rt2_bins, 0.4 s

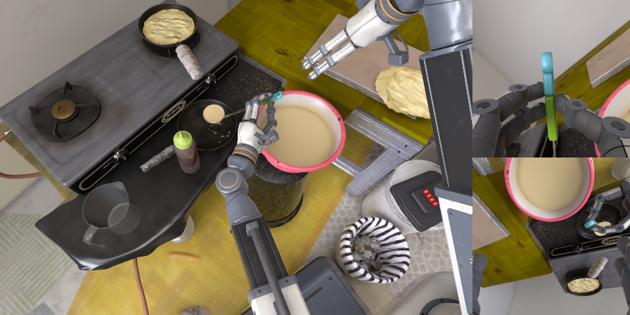R 616 -257 455, 35 -6 -93, 1 100 -6, 126, tips 0 -75 146, 12 74 147, -12 74 147. L 694 -161 271, 57 -82 4, -54 -42 -73, 4, tips 0 10 145, 12 -12 146, -12 -10 146. Camera 370 163 878, 35 -25 -90, -55 -84 2

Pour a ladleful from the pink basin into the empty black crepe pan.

0 128 128 128 128 128 128 0 128 128 128 128 128 128 128 128 128 149 141 127 110 153 132 255 128 128 128 128 128 128 128 128 128
